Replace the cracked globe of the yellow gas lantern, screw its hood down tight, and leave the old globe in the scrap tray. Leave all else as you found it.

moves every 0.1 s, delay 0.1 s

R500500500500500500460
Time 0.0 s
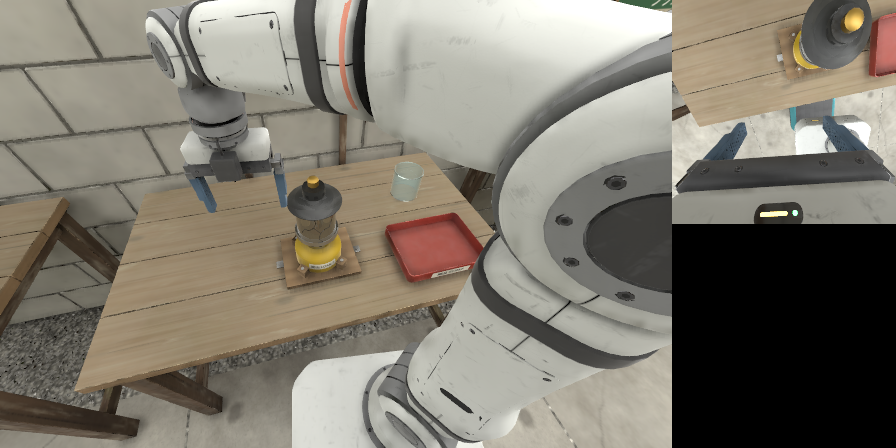C548 R458578332500600500599500511110e528512269

R504500505500502500460
R510501514500505500460
R518502527500510500460
R526503540500514500460
R531503548500516500460
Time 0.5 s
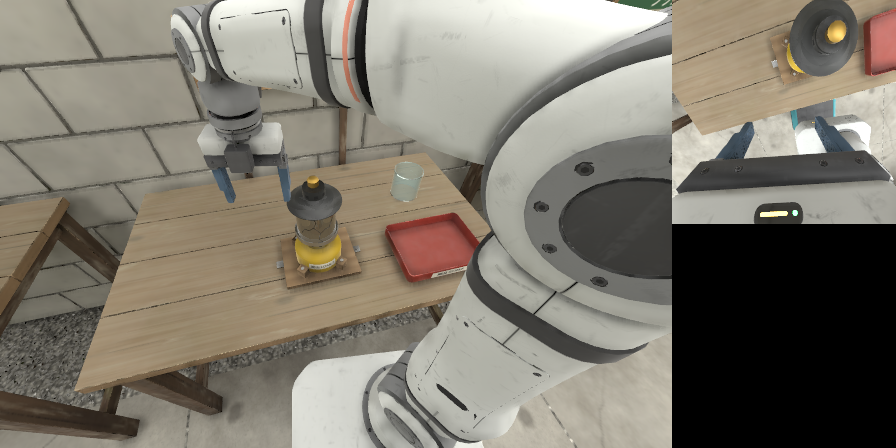C548 R463578339500600500600500502083e527513270

R533503551500517500467
R533503550501517499500
R532503548501517499500
R525505537501514499500
R515508523501510500500
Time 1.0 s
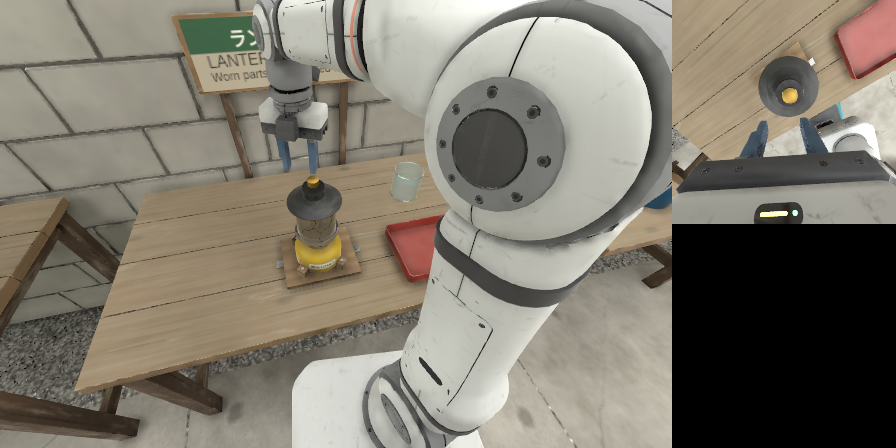C548 R481581365500600499596500471046e523514282

R506507510501505500500
R502504503
hold
hold
R500501500
R501507501
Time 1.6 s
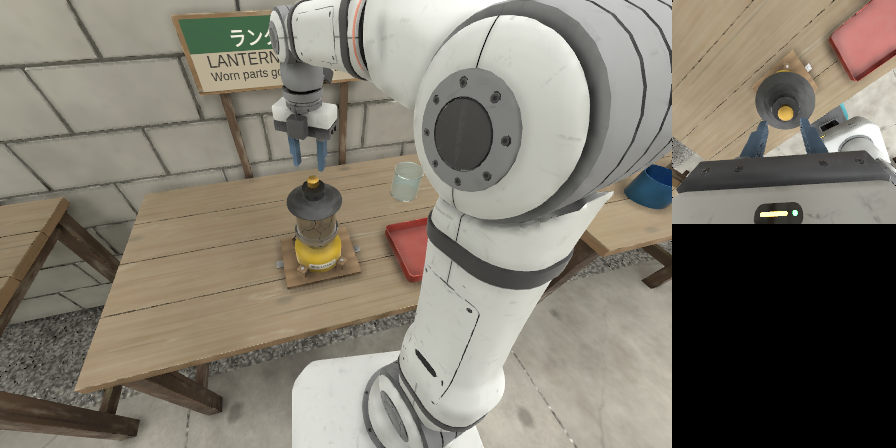C548 R483583368500600500594500467046e523514283

R502515501
R502524501
R502528501
R502524501
R501515501
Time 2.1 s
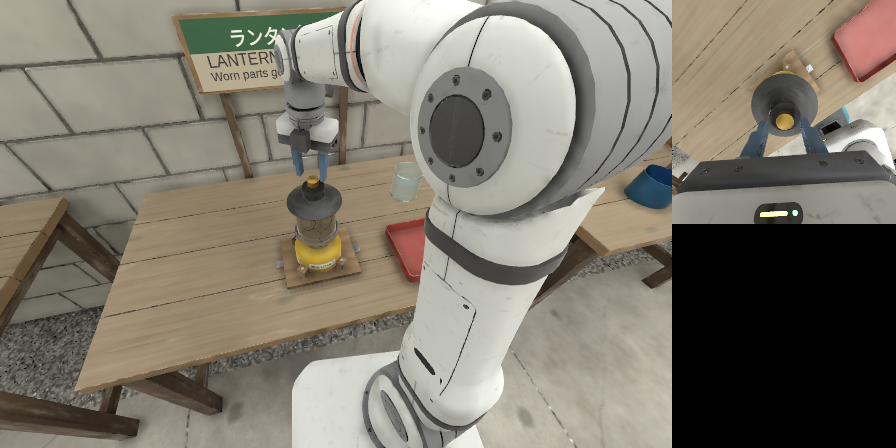C548 R483593368500600500594500467046e522514285

R500507500
hold
hold
R500500500500500500460
R500500500500500500460
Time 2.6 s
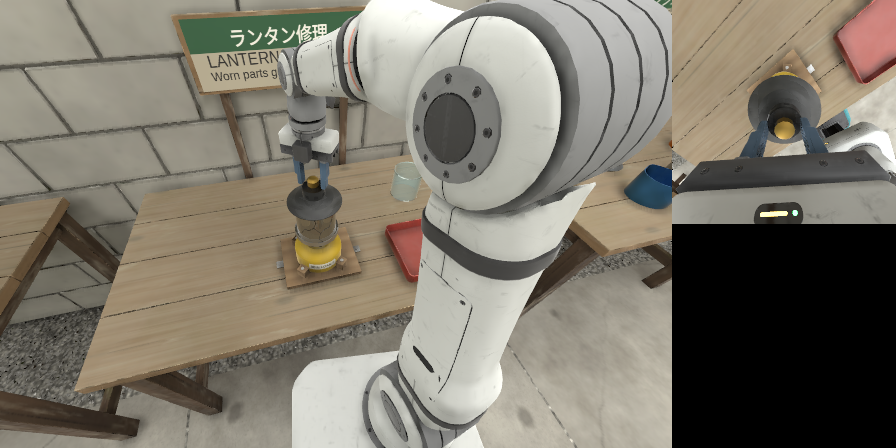C548 R484595368500600500594500467046e522514285

R500500500500500500460
R500500500500500500460
hold
hold
hold
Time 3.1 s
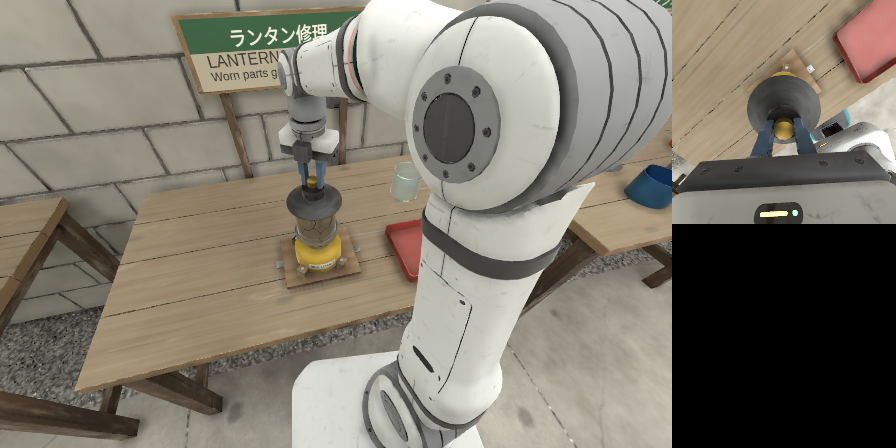C548 R484596368500600500594500467027e522514285

hold
R499500500500477500500
R499499500500454500500
R499499500500441500500
R499499500500440500500
R499499500500441500500
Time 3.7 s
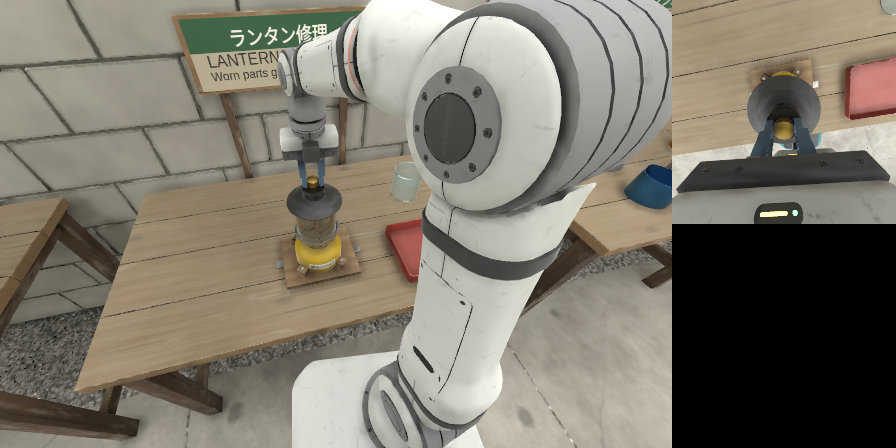C548 R484595368500600500597500526027e522514285

R499499500500441500500
R499498499500441500500
R500498499500441500500
R500498499500441499500
R500498499500440499500
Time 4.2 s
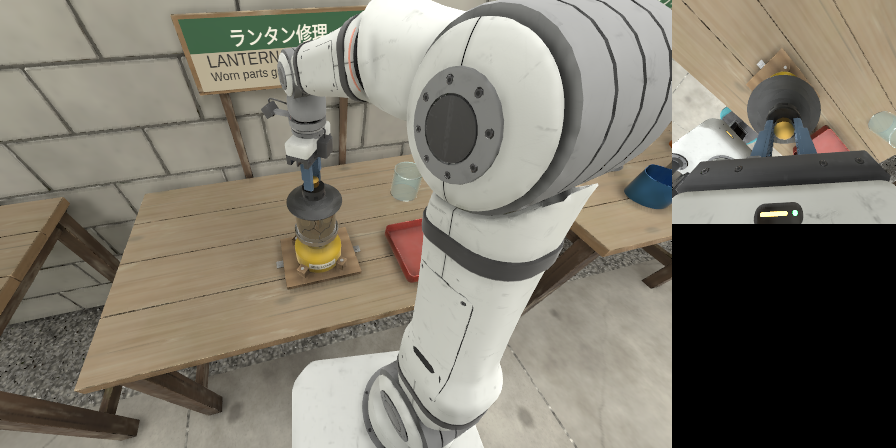C548 R483595368500600500528500596027e522514285

R500498499500440500500
R500498499500441500500
R500497499500441500500
R500497499500441500500
R501497499500441500500
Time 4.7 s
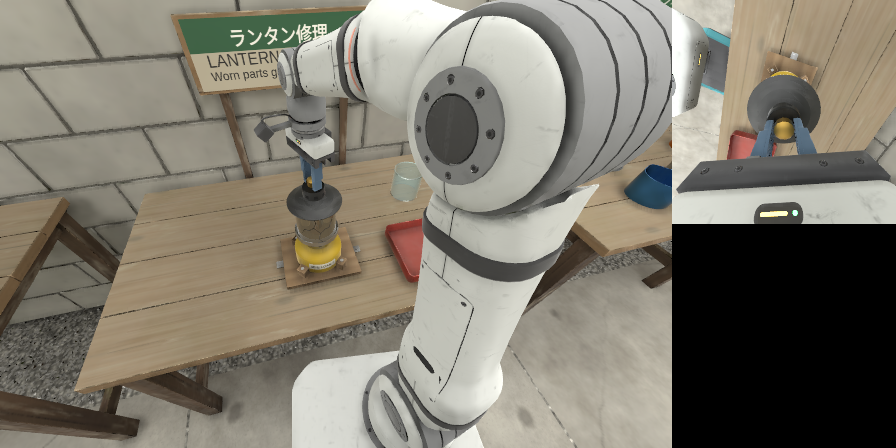C548 R483595368500600500432500574027e522514285

R501497499500441500500
R501497499500440499500
R501497499500444499500
R501497499500463500500
hold
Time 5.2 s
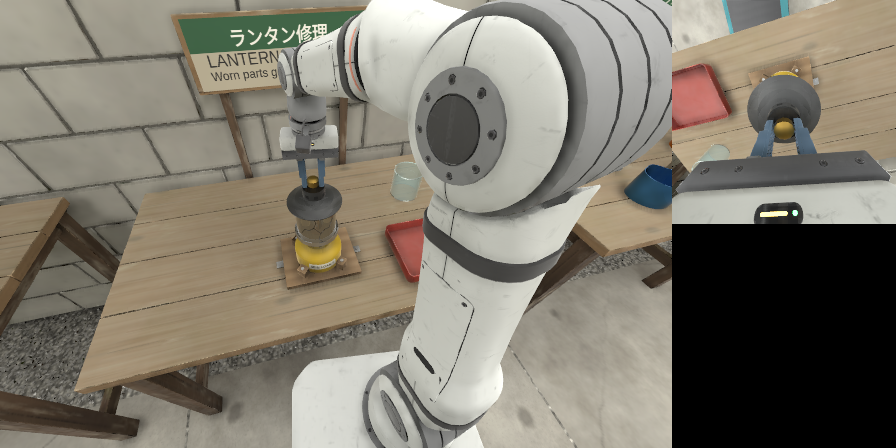C548 R484595367500600500402500481027e522514284

hold
R501497499500500500500
hold
R500497500500501500511
R500498500500502500500
R500498500500514500500
R500499500500535500500
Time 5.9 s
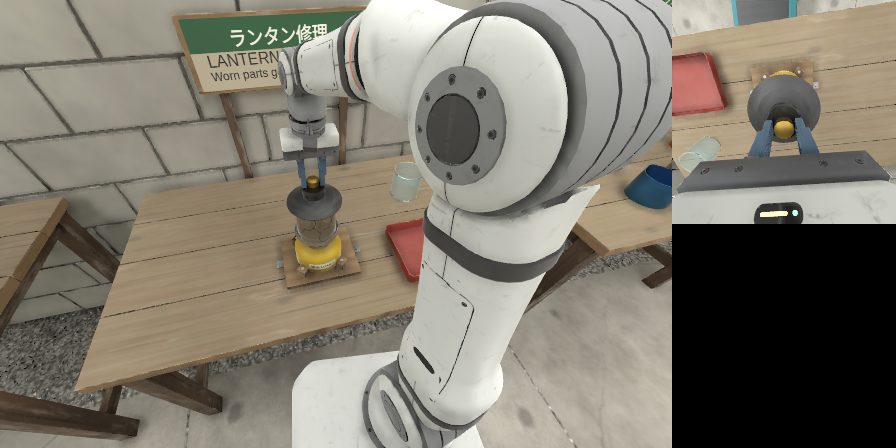C548 R484595368500600500401500485038e522514285

R500500500500552500500
R500500500500559500500
R500500500500560500500
R500501500500560500500
R500501500500559500500
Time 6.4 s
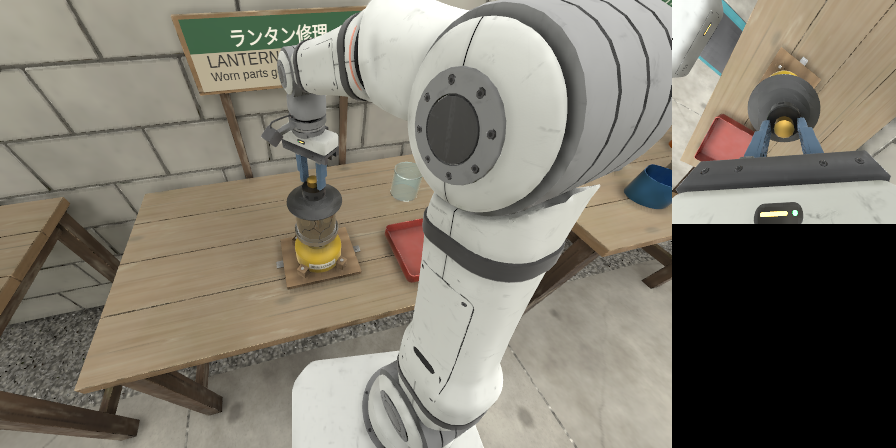C548 R484595368500600500432500573038e522514285

R500500500500559500500
R500499500500559500500
R500500500500560500500
R500500500500560500500
R500500500500559500500
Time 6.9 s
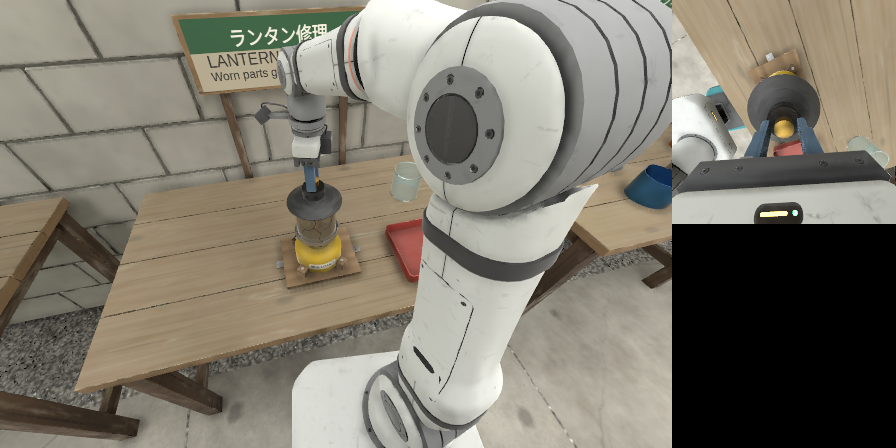C548 R484595368500600500517500598038e522514285

R500500500500559500500
R501500499500559500500
R500500500500560500500
R500499500500560500500
R500500500500559500500
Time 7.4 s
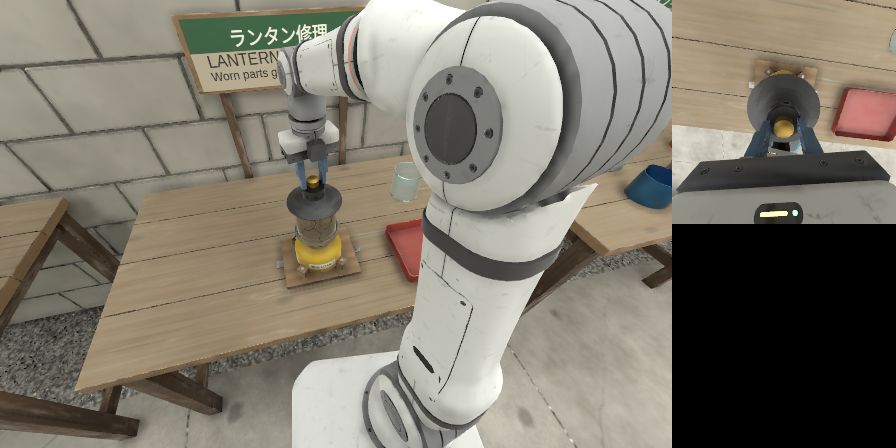C548 R484595368500600500593500536038e522514285

R500500500501559500500
R500500500501560500500
R500499500500560501500
R500500500500559501500
R501500500500559500500
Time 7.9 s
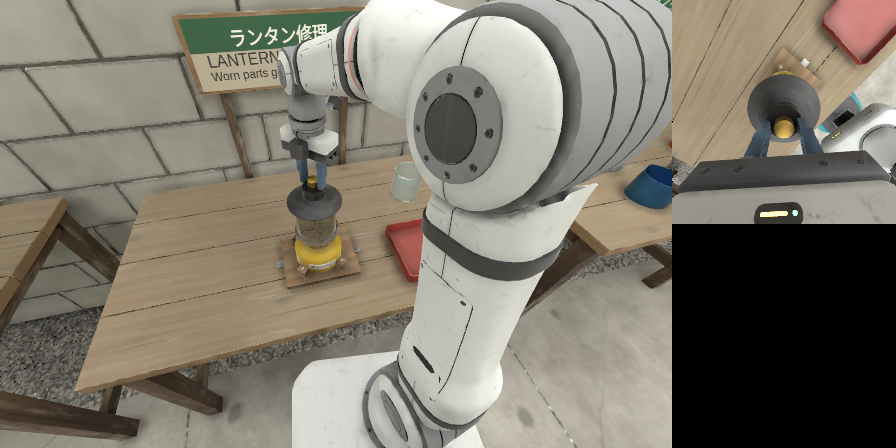C548 R484595368500600500572500431038e522514285

R500500499500559500500
R500500500500560500500
R500500500500560500500
R500500500500559500500
R500499500501559500500
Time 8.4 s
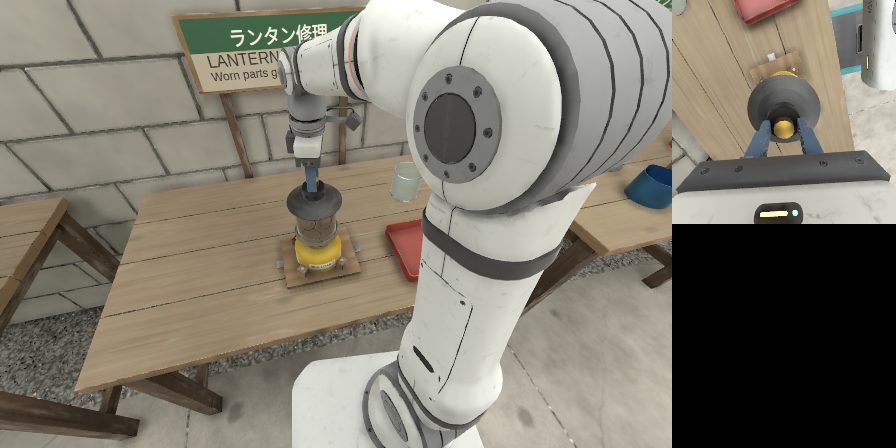C548 R484595368500600500478500403038e522514285

R500499500501559500500
R500500500500549500462
R500500500500530500500
R500500500500514500500
hold
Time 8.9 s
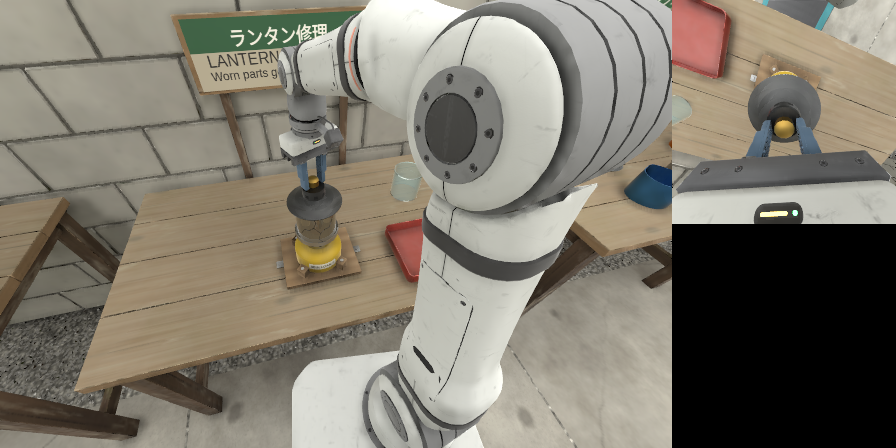C548 R484595368500600500422500438030e522514285

hold
hold
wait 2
R500500500500477500500
R500500500500453500500
R500499500500440500500
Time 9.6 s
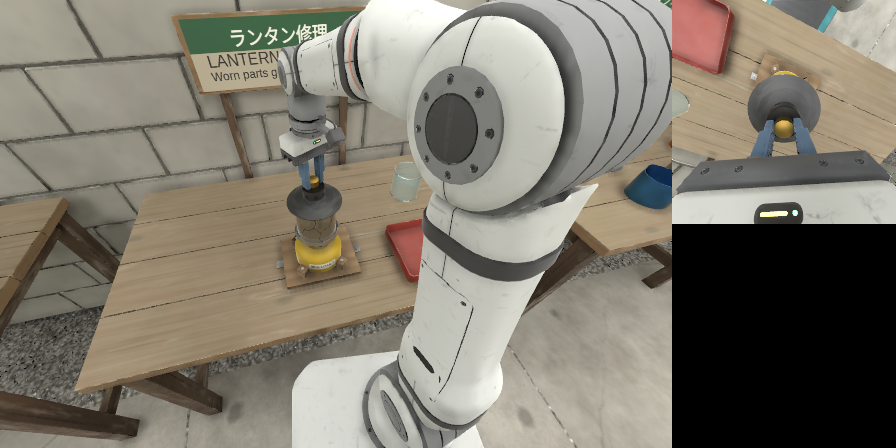C548 R484595368500600500433500425027e522514285

R500499500500440500500
R500499500500440500500
R500499500500440500500
R500499500500440500500
R500499500500440500500
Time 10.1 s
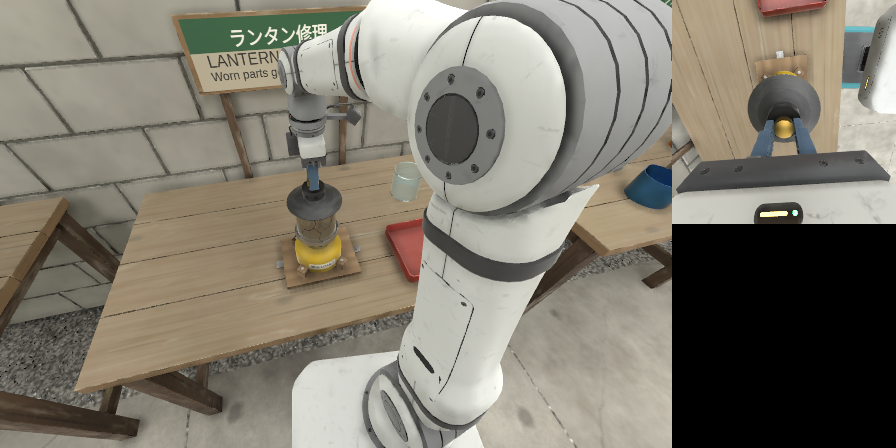C548 R484595368500600500541500409027e522514285

R500499500500440499500
R500499500500439499500
R500499500500439500500
R500498500500440500500
R500498500500440499500
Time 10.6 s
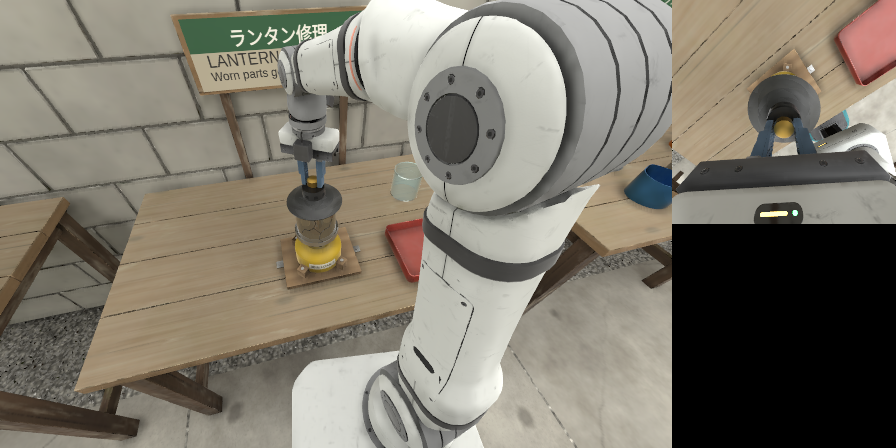C548 R484595368500600500599500489027e522514285

R500498500500440499500
R500498500500439500500
R500498500500440500500
R500498500500440499500
R500498500500440499500
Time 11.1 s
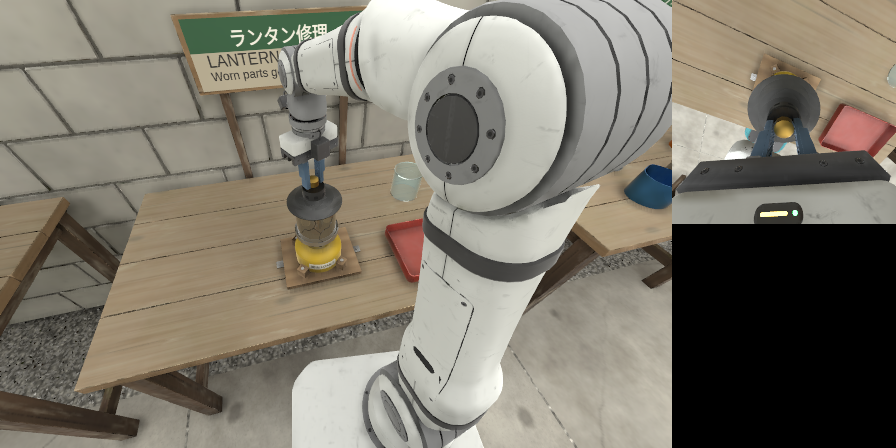C548 R484595368500600500559500580027e522514285

R500498500500439500500
R500498500500439500500
R500498500500440500500
R500498500500440500500
R500497500500440500500
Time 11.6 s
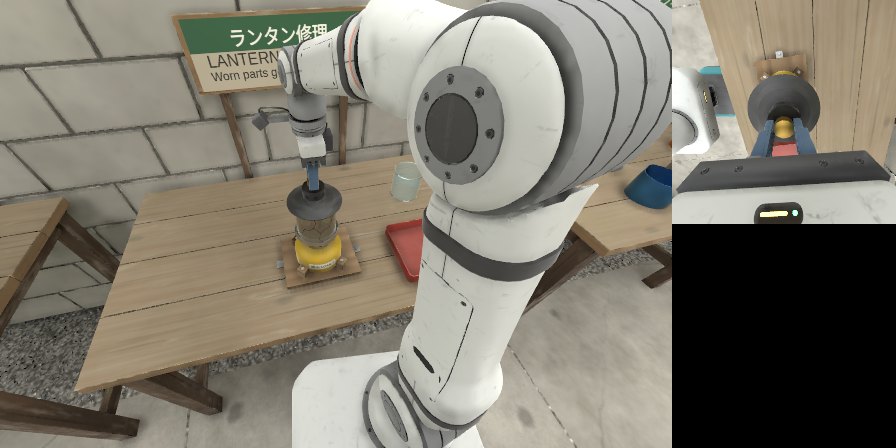C548 R484595368500600500470500595027e522514285

R500497500500439500500
R500497500500440500500
R500497500500440500500
R500497500500440500500
R500497500500443500500
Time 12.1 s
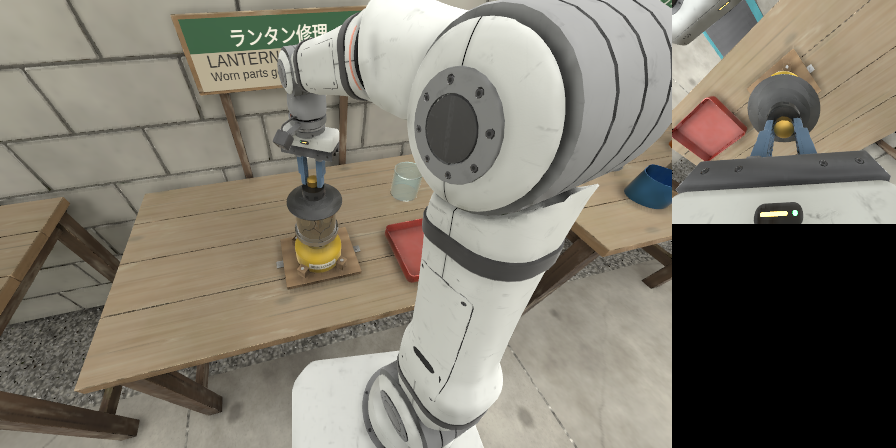C548 R484595368500600500402500522027e522514285

R500497500500462500500
hold
hold
hold
R500497500500501500511
R500498500500506500500
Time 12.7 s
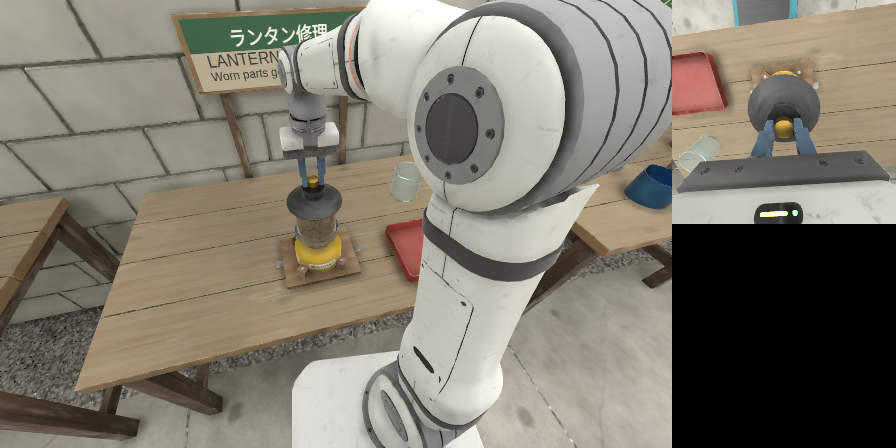C548 R484595368500600500402500479027e522514285

R500498500500525500500
R501499499500545500500
R500501500500556500500
R500501500500559500500
R500501500500560500500
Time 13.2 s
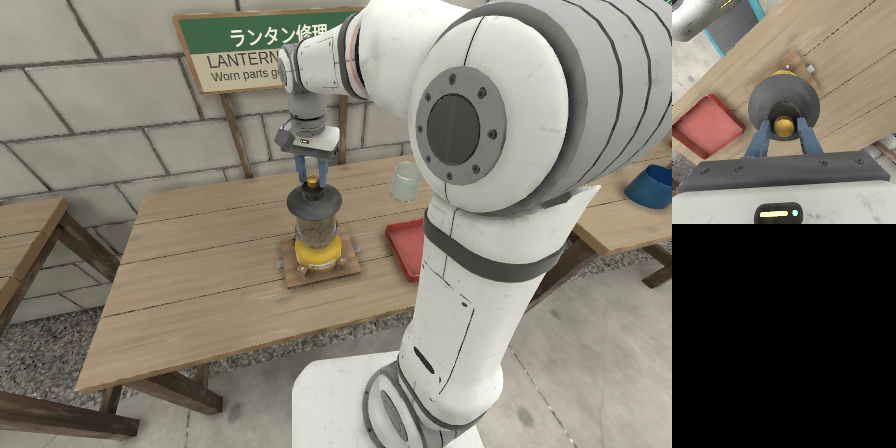C548 R484594368500600500412500548038e522514285

R500500499500560500500
R500500499500559500500
R500500500500559500500
R500500500500559500500
R500500500500560500500
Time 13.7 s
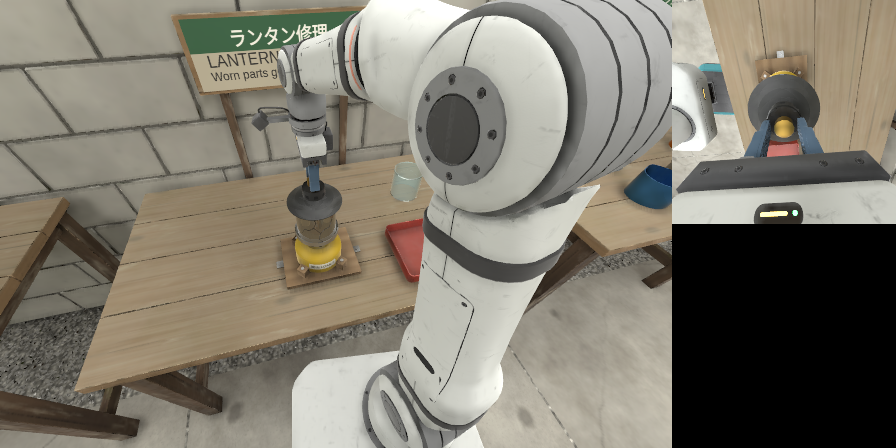C548 R484594368500600500486500599038e522514285

R500500500500560500500
R500500500500559500500
R500500500500559500500
R500500500500559500500
R500500500500560500500
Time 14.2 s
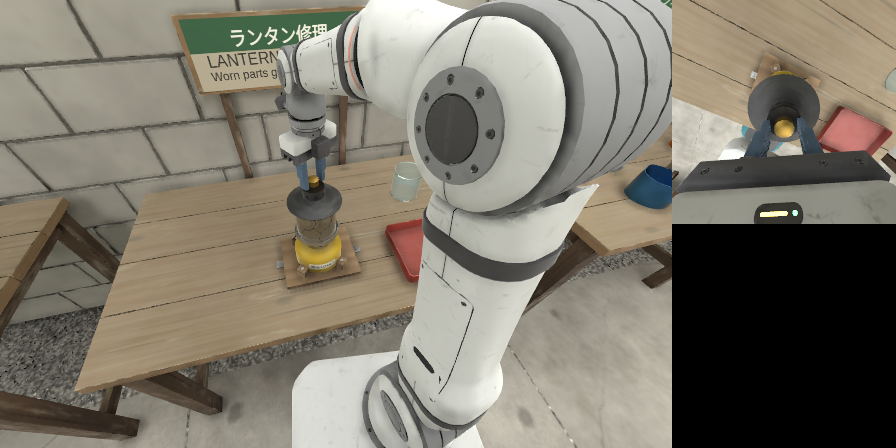C548 R484594368500600500584500554038e522514285

R500500500500560500500
R500500500500559501500
R500500500500559501500
R501500500500559500500
R500500499500560500500
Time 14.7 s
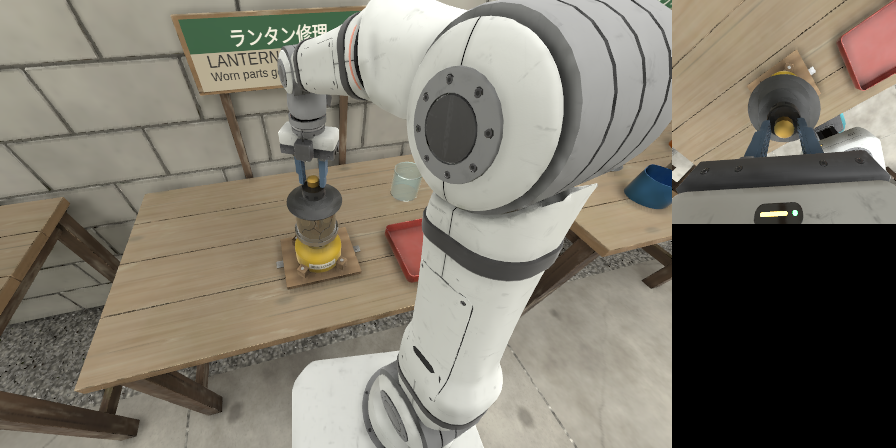C548 R484595368500600500590500456038e522514285

R500500500500560500500
R500500500500559500500
R500500500500559500500
R500500500501559500500
R500499500501560500500
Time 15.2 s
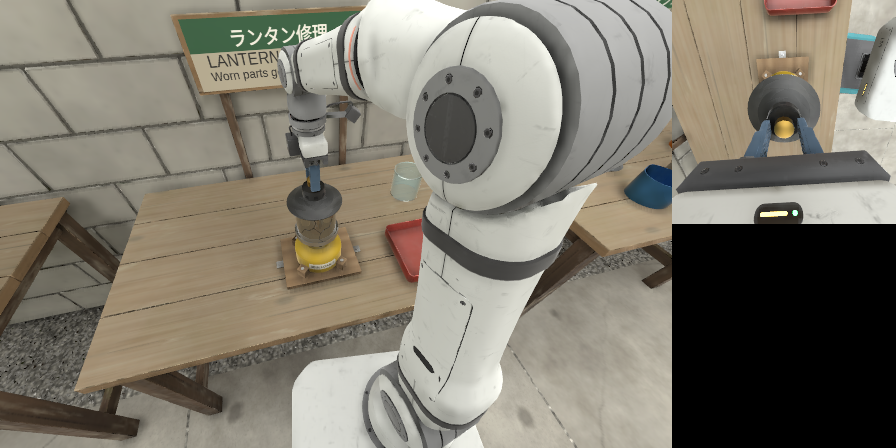C548 R484595368500600500509500400038e522514285

R500499500500560500500
R500500500500559500500
R500500500500556500462
R500500499500540500500
R500500500500521500500
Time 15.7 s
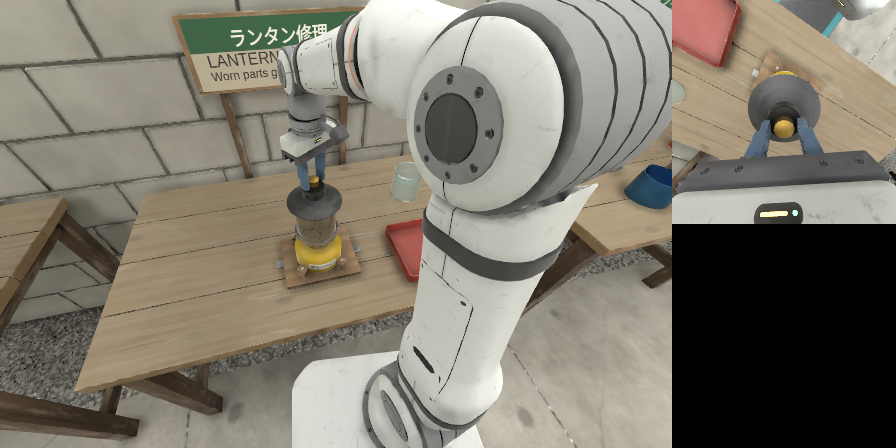C548 R484595368500600500428500431038e522514285

R500500500500507500500
R500500500500502500500
hold
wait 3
R500500500500477500500
R500500500500454500500
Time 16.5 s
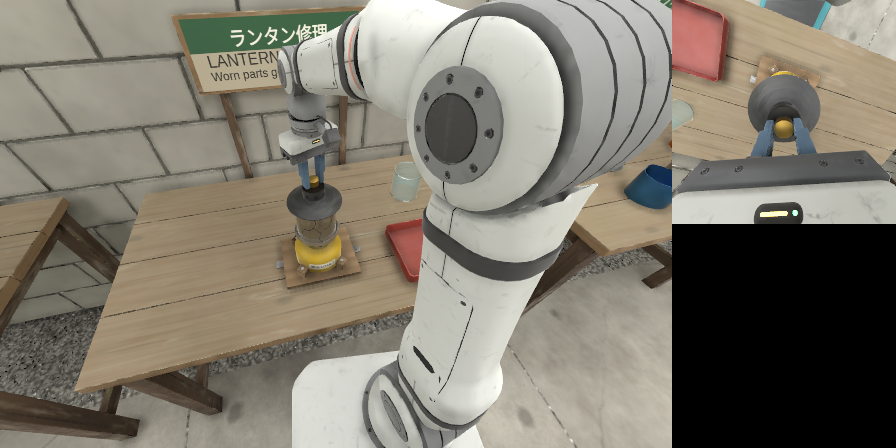C548 R484595368500600500421500438027e522514285

R500499500500441500500
R500499500500440500500
R500499500500439500500
R500499500500440500500
R500499500500440500500
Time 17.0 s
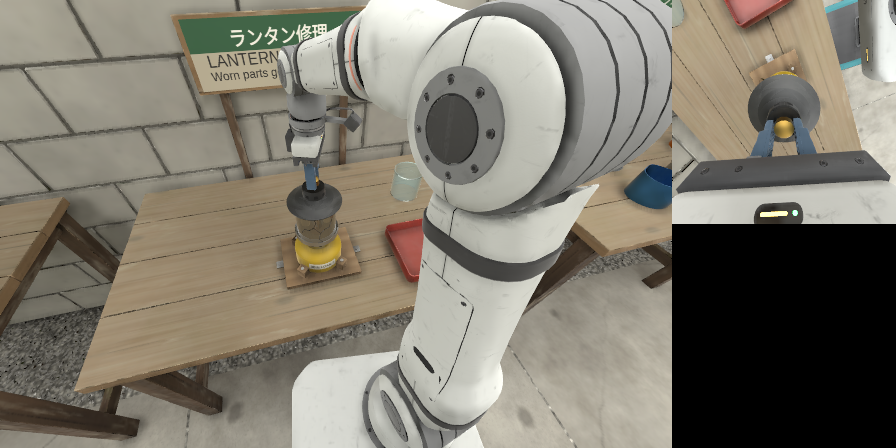C548 R484595368500600500511500401027e522514285

R500499500500440500500
R500499500500439500500
R500499500500439500500
R500499500500440500500
R500498500500440500500
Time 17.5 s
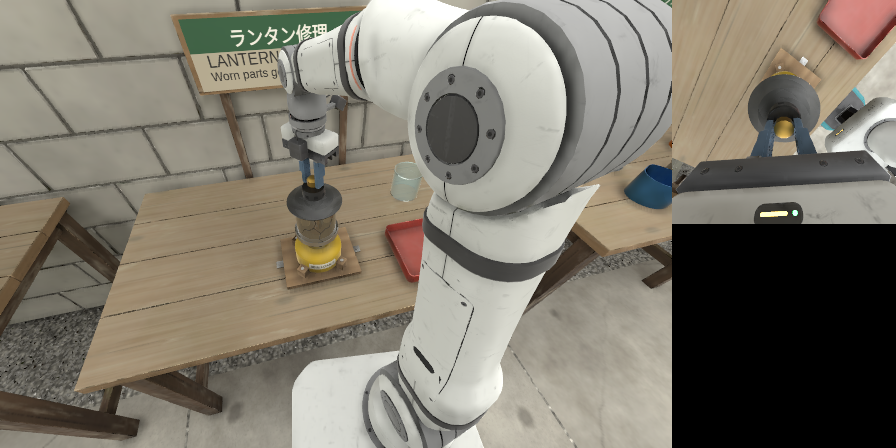C548 R484595368500600500591500460027e522514285

R500498500500440499500
R500498500500440499500
R500498500500440500500
R500498500500439500500
R500498500500439500500
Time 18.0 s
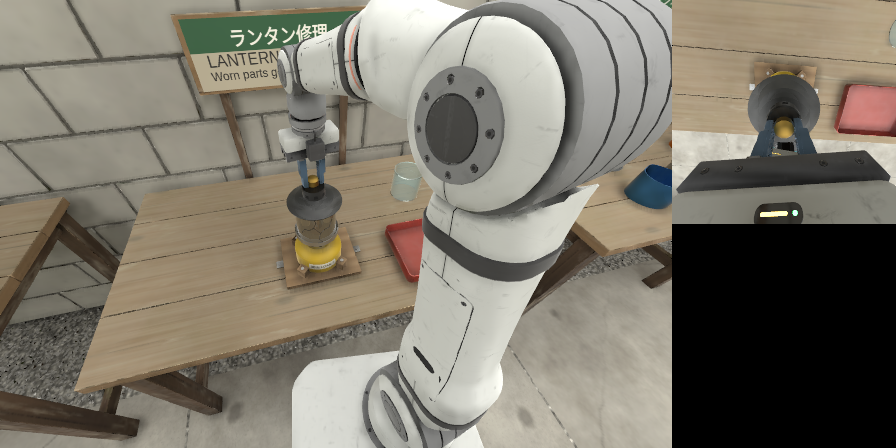C548 R484595368500600500581500558027e522514285

R500498500500440500500
R500498500500440500500
R500498500500440500500
R500497500500439500500
R500497500500439500500
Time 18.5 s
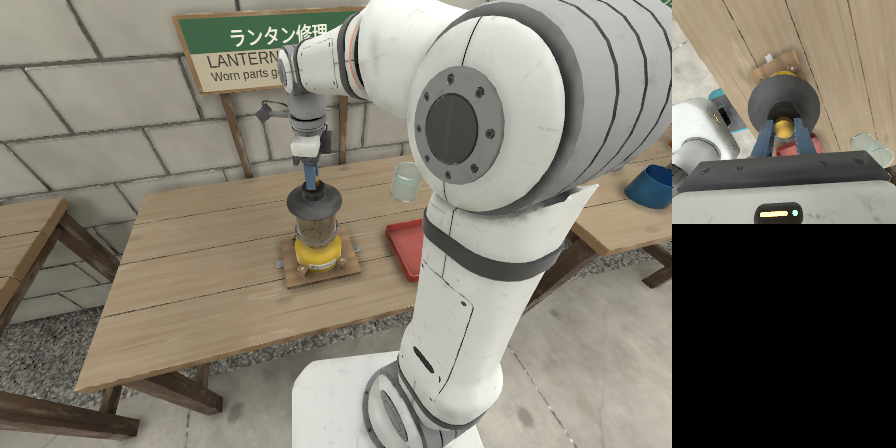C548 R484594368500600500501500600027e522514285

R500497500500440500500
R500497500500440500500
R500497500500440500500
R500497500500440500500
R500497500500440500500
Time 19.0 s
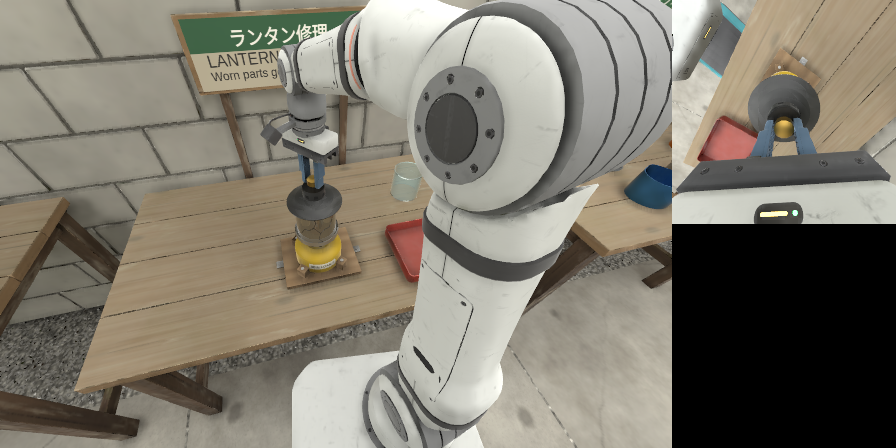C548 R484594368500600500414500551027e522514285

R500497500500443500500
R500497500500462500500
hold
hold
hold
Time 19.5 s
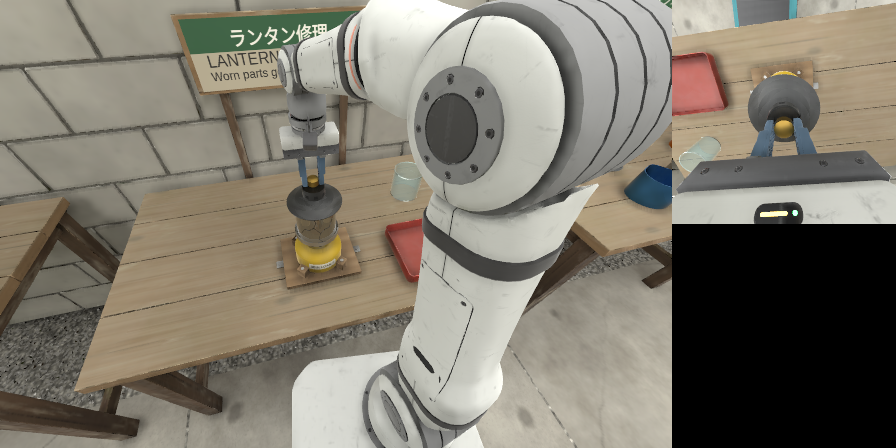C548 R484594368500600500402500479027e522514285

R500500500
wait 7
R500499500500501500511
R500498500500505500500
R500498500500524500500
R500499500500545500500
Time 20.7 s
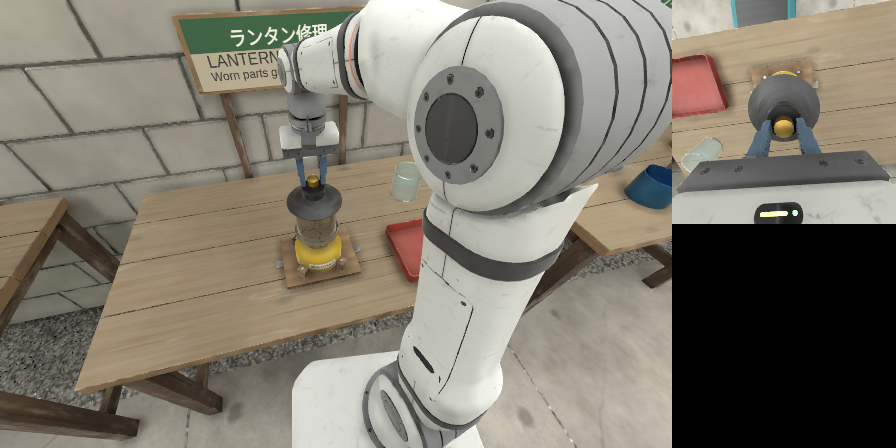C548 R484594368500600500401500484038e522514285

R500500500501557500500
R500500500501559500500
R500500499500559500500
R500500500500560500500
R500500500500560500500
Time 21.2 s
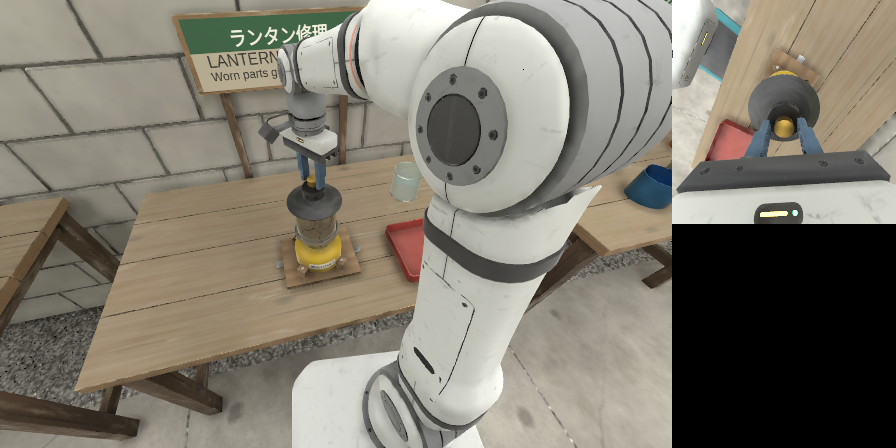C548 R484594368500600500431500573038e522514285

R500500500500560500500
R500500500500559500500
R500500500500559500500
R500500500500559500500
R501500500500560500500
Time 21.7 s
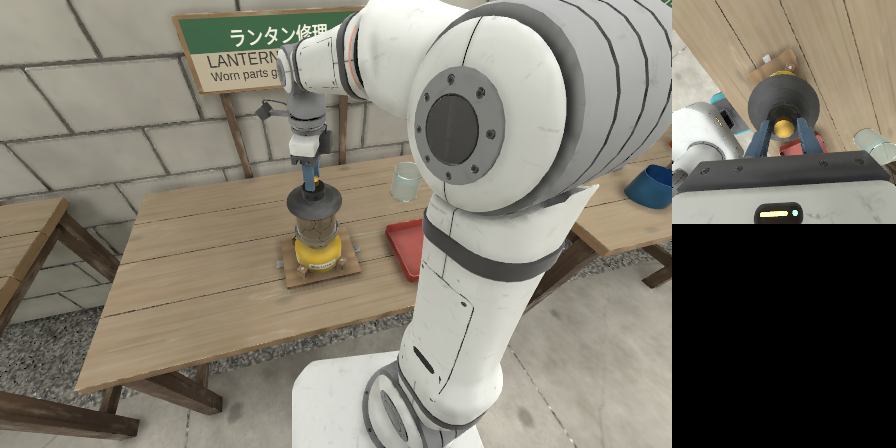C548 R484594368500600500527500596038e522514285

R500500500500560500500
R500500500500559500500
R500500500500559500500
R500500500500559500500
R500500500501560500500
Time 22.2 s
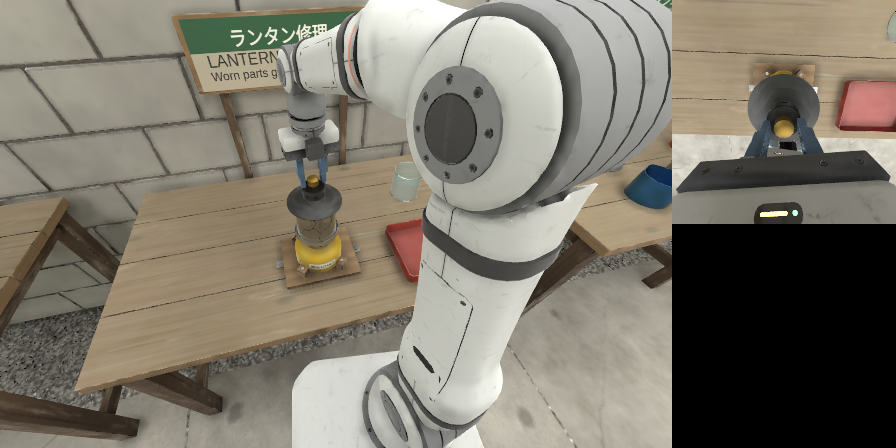C548 R484594368500600500597500526038e522514285

R500500500501560500500
R500500500500559501500
R500500500500559501500
R500500500500559500500
R500500499500560500500
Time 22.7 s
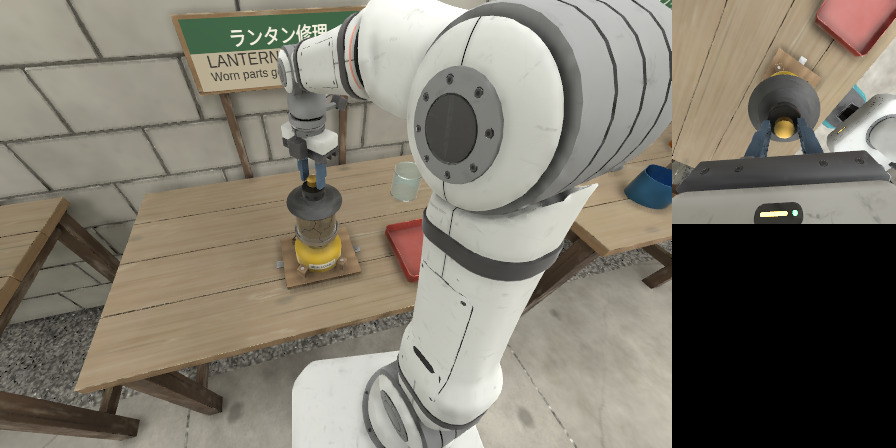C548 R484594368500600500572500431038e522514285

R500500500500560500500
R500500500500559500500
R500500500500559500500
R500500500501559500500
R501500500501560500500
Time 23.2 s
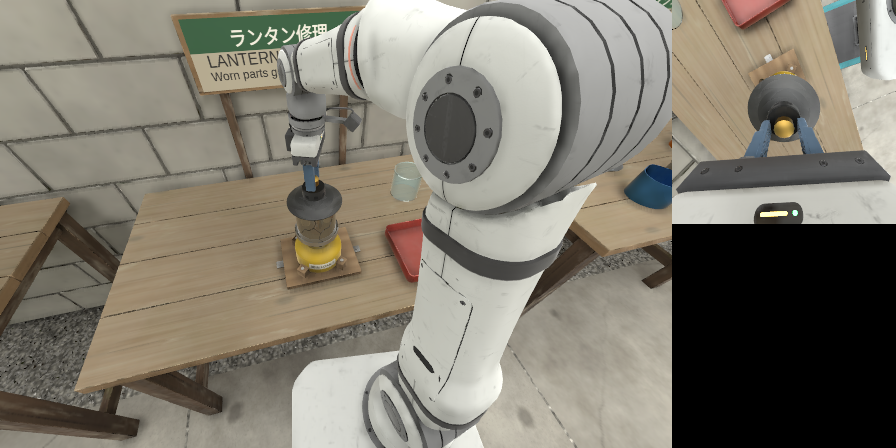C548 R484595368500600500468500405038e522514285

R500500499500556500462
R500500500500540500500
R500499500500521500500
R500499500500508500500
hold
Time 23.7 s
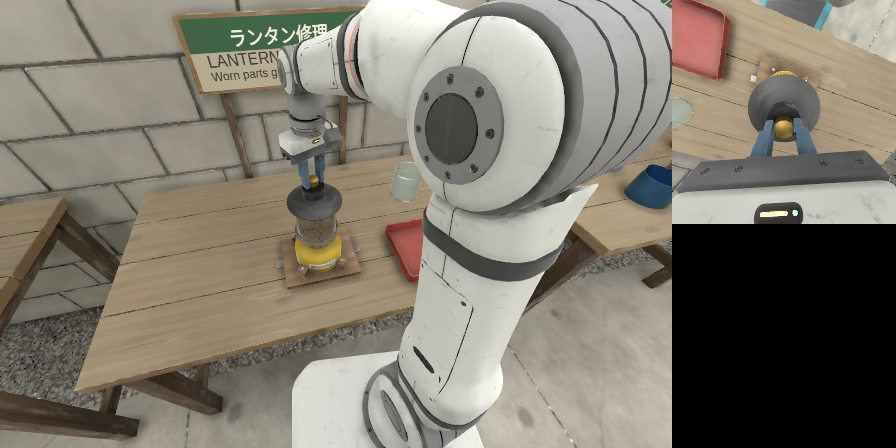C548 R484595368500600500421500439027e522514285

hold
hold
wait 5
R500498500500477500500
R500498500500453500500
R500498500500440500500
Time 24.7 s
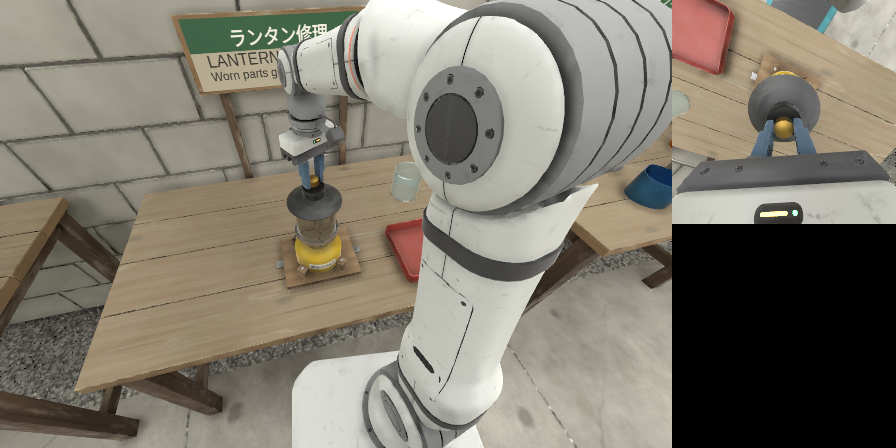C548 R484595368500600500442500419027e522514285

R500498500500440500500
R500498500500440500500
R500498500500440500500
R500498500500440500500
R500498500500440500500
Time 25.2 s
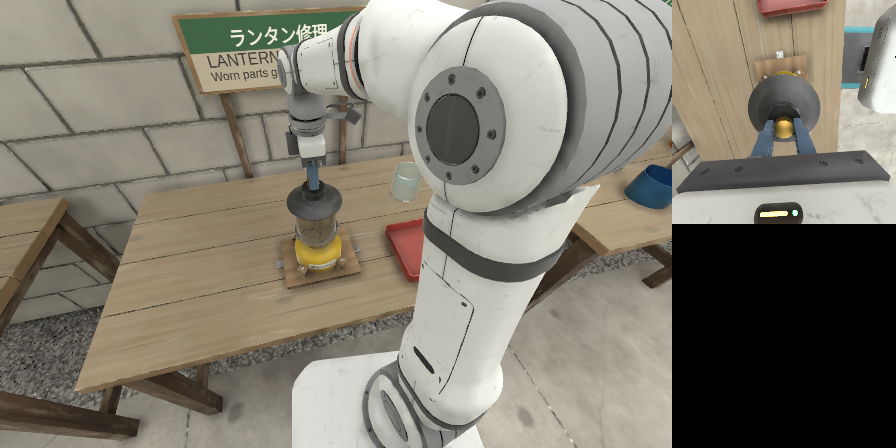C548 R484594368500600500531500405027e522514285

R500498500500439500500
R500497500500439500500
R500497500500440499500
R500497500500440499500
R500497500500440500500
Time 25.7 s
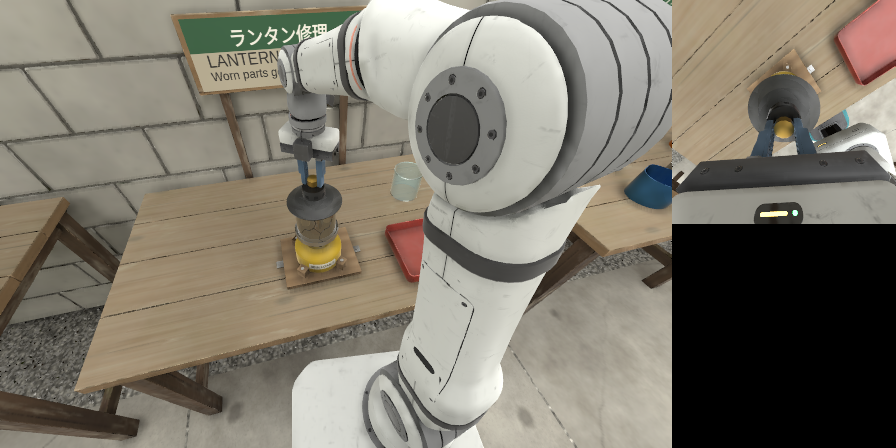C548 R484594368500600500598500479027e522514285

R500497500500440500500
R500497500500440499500
R501497500500439499500
R501497500500439500500
R500497500500440500500
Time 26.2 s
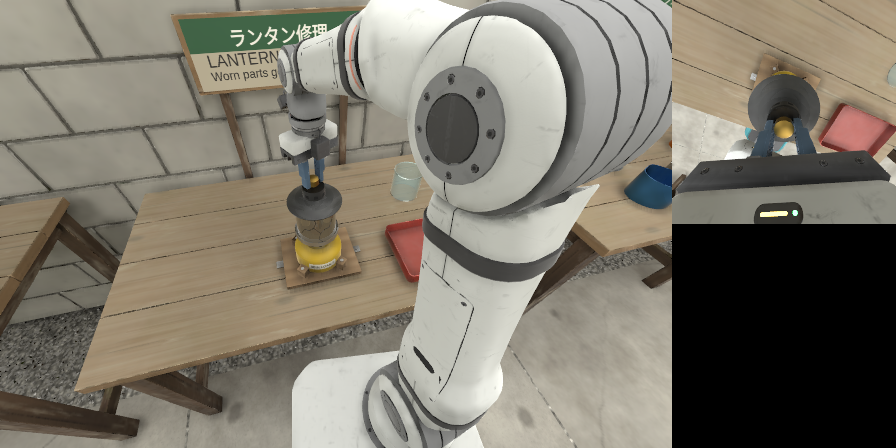C548 R484594368500600500567500574027e522514285

R500497500500440500500
R501497500500440500500
R501496500500439500500
R501496500500439500500
R501496500500440500500
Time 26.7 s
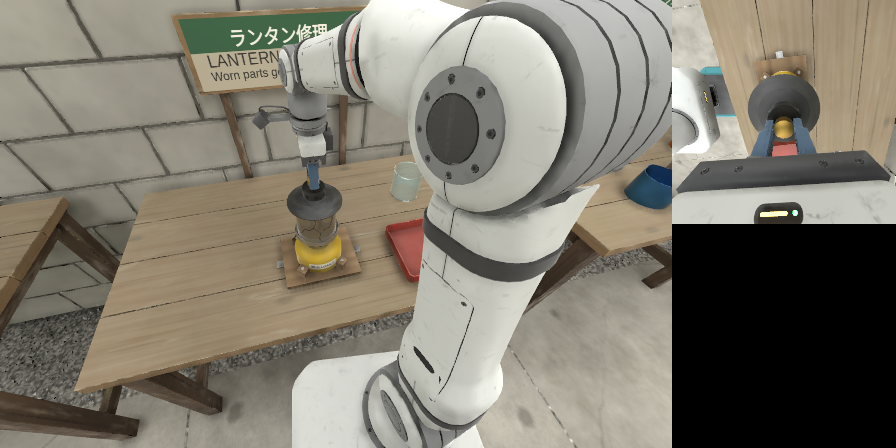C548 R484594368500600500460500591027e522514285

R501496500500440500500
R501496500500440500500
R500496500500440500500
R500496500500440500500
R500496500500443500500
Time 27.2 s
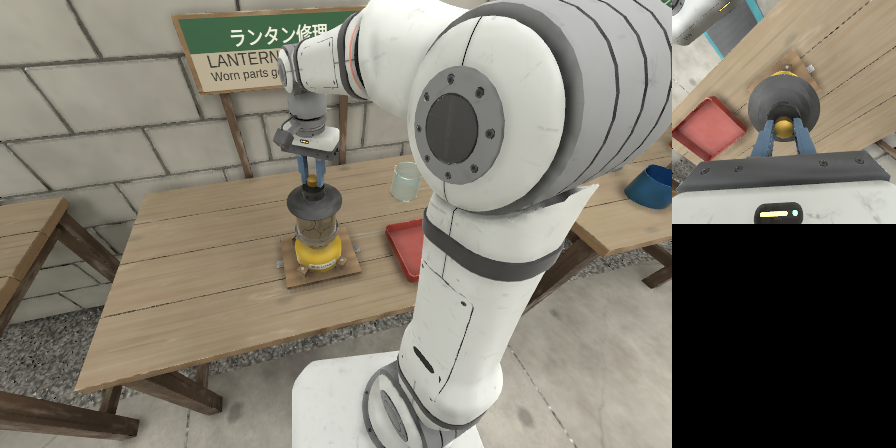C548 R484594368500600500402500522027e522514285

R500496500500462500500
hold
hold
hold
R500500500
hold
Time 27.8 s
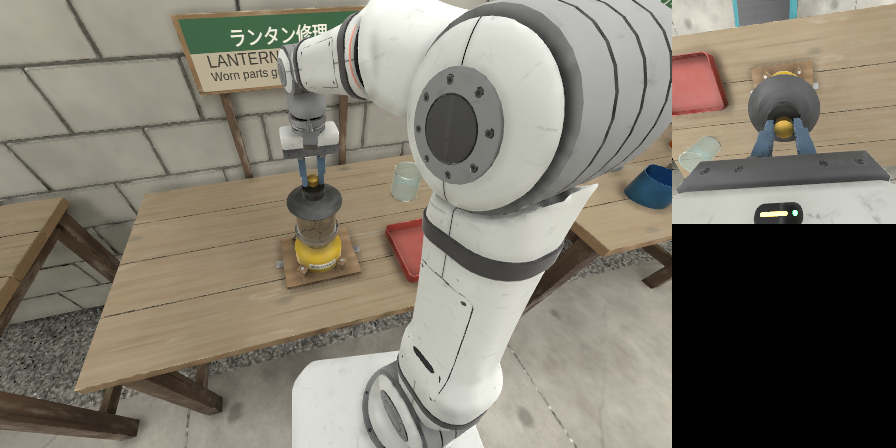C548 R484594368500600500402500479027e522514285

hold
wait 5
R500498500500501500511
R500497500500505500500
R500497500501524500500
R500497500501545500500
